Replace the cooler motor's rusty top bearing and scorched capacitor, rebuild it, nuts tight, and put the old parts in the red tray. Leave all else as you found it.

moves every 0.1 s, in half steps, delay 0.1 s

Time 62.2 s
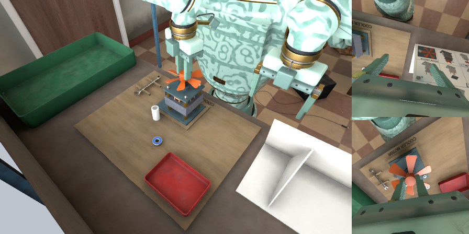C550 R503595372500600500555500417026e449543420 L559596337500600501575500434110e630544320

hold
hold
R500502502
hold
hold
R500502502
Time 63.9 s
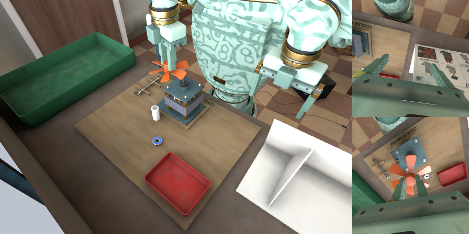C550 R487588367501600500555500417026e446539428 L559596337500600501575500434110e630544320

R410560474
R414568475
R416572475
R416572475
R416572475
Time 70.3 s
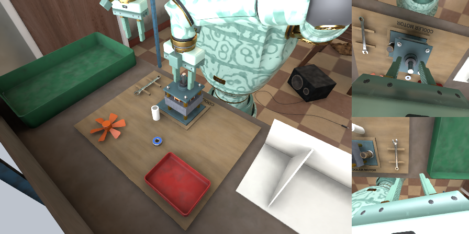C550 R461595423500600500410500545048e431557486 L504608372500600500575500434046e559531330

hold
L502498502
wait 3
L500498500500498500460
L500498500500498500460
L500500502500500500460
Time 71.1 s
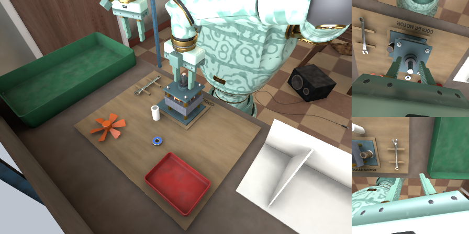C550 R461595423500600500410500545048e431557486 L504607372500600500576500435029e559530330

L500500502500502500490
L500500502500500500490
L502500502500500500490
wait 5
L500496502
L500492502
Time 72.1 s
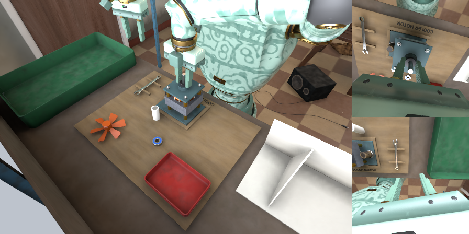C550 R461595422500600500410500545048e431557486 L504607372500600500575500434026e559530330

L500488502
L502484502
L502484502
L500486502
hold
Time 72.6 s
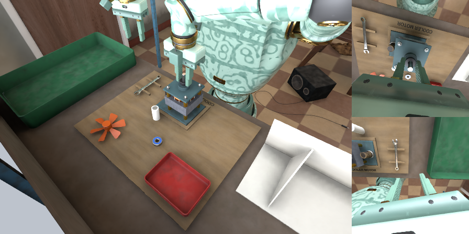C550 R461595422500600500410500545048e431557486 L504605372500600500575500434026e559529331

L500492502
hold
hold
L502476502
L502456502
L504446501
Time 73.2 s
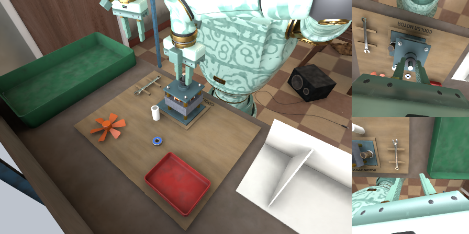C550 R461595422500600500410500545048e431557486 L504602372500600500575500434026e561527331

L510440498
L529454493
L550480487
L569508477e557506467
L578520473e566514461
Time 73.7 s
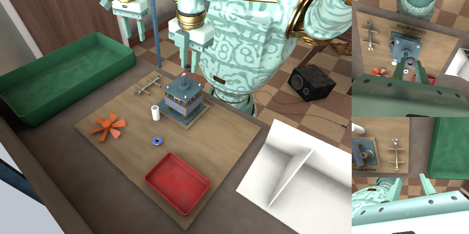C550 R461595423500600500410500545048e431557486 L513593369500600500575500434026e572523329

L573542476
L563564480
L554584482
L550596483498498500500
L548600485
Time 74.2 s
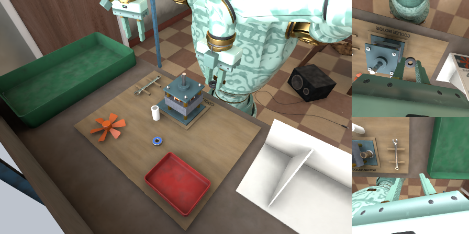C550 R461595423500600500411500545048e431557486 L530611364500600500576500435026e582533319

L546598485
L538590487
L529578491
L515558495
L506538499
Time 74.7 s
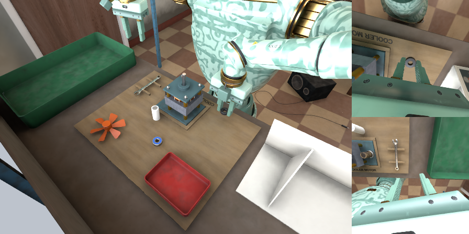C550 R461595422500600500410500545048e431557486 L539633361500600500576500435026e583548313

L500524500
L500516500
L500508500
hold
hold
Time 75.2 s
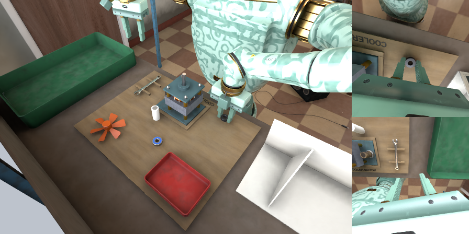C550 R461595423500600500410500545048e431557486 L539637361500600500576500435026e582551312

L500502500500500500519
L500498500
hold
hold
hold
R508500488500516500476 L500478500e508490501
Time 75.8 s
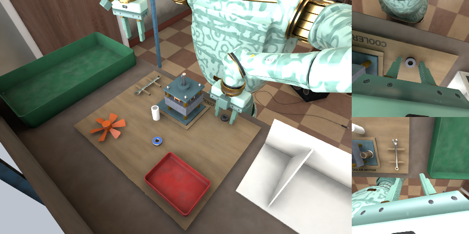C550 R461595423500600500410500545048e431557486 L539637361500600500576500435045e582551312

R516502475500534500500 L502456500
R525506459500554500500 L512432490
R533508445500572500500 L522416478
R541510434500588500500 L534410465
R543512427498598500500 L543412456
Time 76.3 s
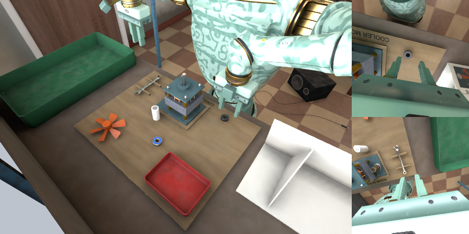C550 R468597410500600501447499585024e429559468 L543619356499600500576500435045e597540314

R545512423498602500500 L549418448
R545512423498604498500 L555424443
R545512425500604498500 L554432441
R545512425500604500500 L549440446
R543512425500602500500 L537454459
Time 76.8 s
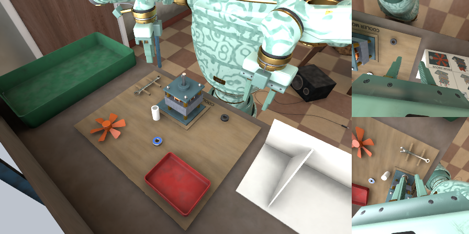C550 R479600392500600501530499596024e433565440 L554601343499600500576501435045e625540320

R543512427498600500500 L525468471
R539512434498590500500 L514484485e513510502
R532510443498578500500 L506496497500500498500
R523506459498558500500
R515504473498538500500e519520472
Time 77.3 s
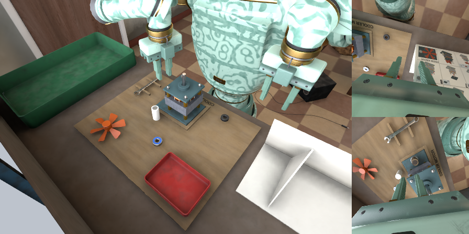C550 R489603374500600501590500544024e442570423 L559596338500600500576500435045e629542321

R508500486500520500500e512514486
Re503506495
hold
hold
R500514502 L500498500
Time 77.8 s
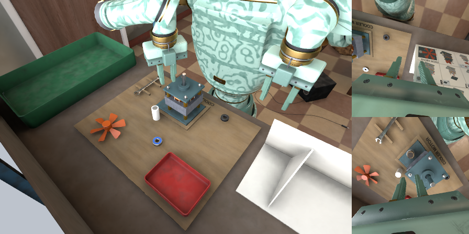C550 R490603371500600501595500532024e444572420 L559596338500600500576500435045e629542321

R500530502498500500500
R500534502
R498528502
R500516500
hold
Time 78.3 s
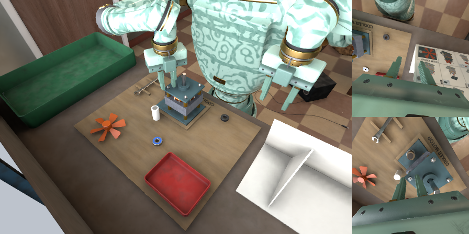C550 R490611371500600500595500532024e443577422 L559596338500600500576500435045e629542321

hold
R500498502
R500498502500500500476
hold
hold
hold
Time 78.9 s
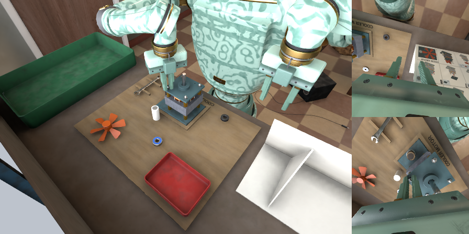C550 R490611371500600500595500532009e443577422 L559596338500600500576500435045e629542321

R500500502500492500500
R500500502500452500500
R500500502500408500500
R500500502500386500500
R500500502500382502500
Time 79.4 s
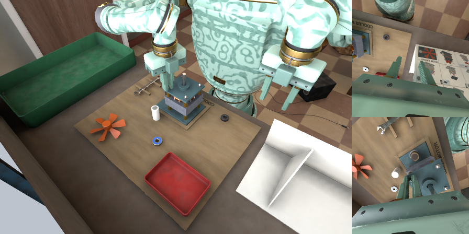C550 R490611371500600500572500570009e442573423 L559596338500600500576500435045e629542321

R500500502500382502500
R500500502500382502500
R500500502500382502500
R500500502500382500500
R500500502500384500500
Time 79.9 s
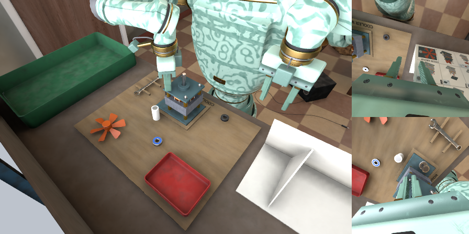C550 R490610371500600500471500596009e441564424 L559596338500600500576500435045e629542321

R500500502500384502500
R500500502498382502500e502478502
R500498502500382500500
R500498502500382500500
R500498502500382500500
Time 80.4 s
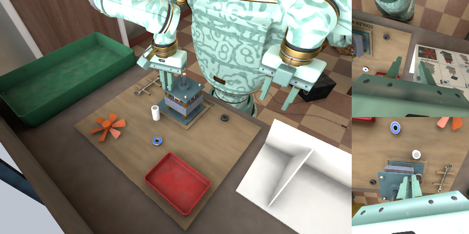C550 R490610371500600500400500508009e442557425 L559596338500600500576500435045e629542321

R500498502500382500500
R500498502500382500500
R500498502498384500500
R500498502498384502500
R500498502500382502500
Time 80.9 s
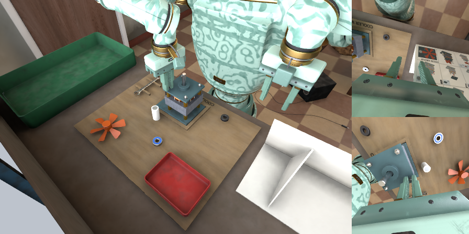C550 R490610371501600500438500422009e443551426 L559596338500600500576500435045e629542321

R500498502500382502500
R500498502500382500500
R500498502500382500500
R500498502500382500500
R500498502500390502500
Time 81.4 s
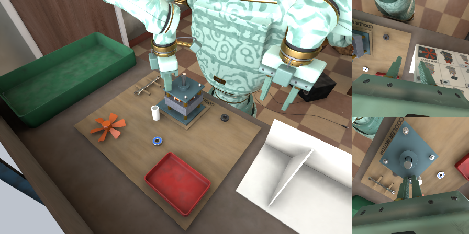C550 R490610371501600500541500409009e444546426 L559596338500600500576500435045e629542321

R500498502500430502500
hold
R500498502500496500500
hold
hold
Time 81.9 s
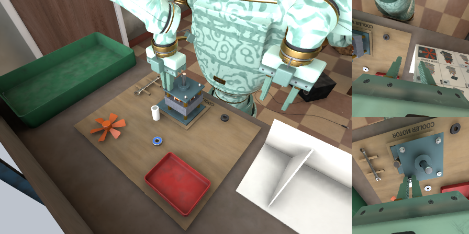C550 R490610371500600500575500434009e444544426 L559596338500600500576500435045e629542321

R500498502500500500510
R500498502500500500509
R500500500500508500500
R500500500500550500500
R500500500500592500500e494518499
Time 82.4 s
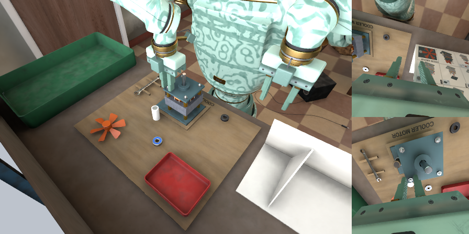C550 R490610371500600500564500423018e444545426 L559596338500600500576500435045e629542321

R500498500500614500500
R500498502500618500500
R502500502500618500500
R500500500498618500500
R500500500498618500500
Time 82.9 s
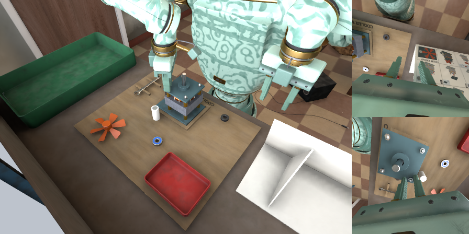C550 R490610371500600500463500407018e443550426 L559596338500600500576500435045e629542321

R500498502500618500500
R502498502500618498500
R500500500500616500500e495528497
R500500500500616500500
R500500502500618500500
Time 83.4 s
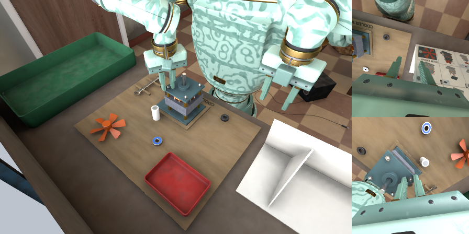C550 R490610371500600500401500489018e442556425 L559596338500600500576500435045e629542321

R500500502500618500500
R502500502500618500500
R500498500500618500500
R500498500500618500500
R500500502500618500500
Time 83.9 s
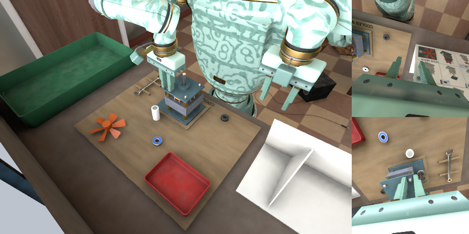C550 R490610371500600500445500584018e441562424 L559596338500600500576500435045e629542321

R502500502500616500500
R502500502500616500500e503534493
R500500500500618500500
R500500500500618500500
R500498502500618500500
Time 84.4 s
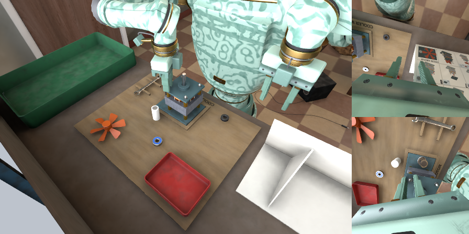C550 R490610371500600500549500587018e442570423 L559596338500600500576500435045e629542321

R500500502500618498500
R500500500500608498500
R500500500502568500500
hold
R502498502500504500500
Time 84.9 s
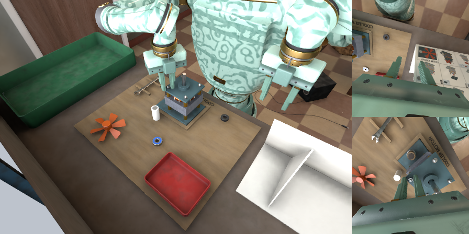C550 R490610371500600500595500531018e443576422 L559596338500600500576500435045e629542321

hold
hold
R500500500500498500482
hold
hold
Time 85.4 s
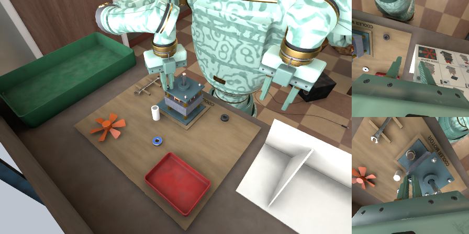C550 R490610371500600500595500532009e443576422 L559596338500600500576500435045e629542321

hold
R500500502500492500500
R500500502500452500500
R500500502500408502500
R500500502498388502500e495474505
R500500502500384502500
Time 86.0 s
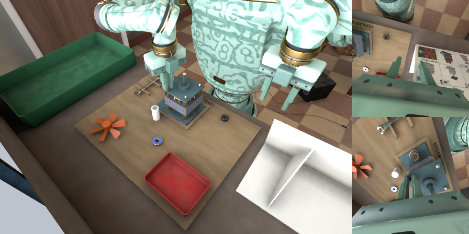C550 R490610371500600500564500577009e442572423 L559596338500600500576500435045e629542321

R500500502500382500500
R500500502500382500500
R500500502500382502500
R500500502500382502500
R500500502500382502500
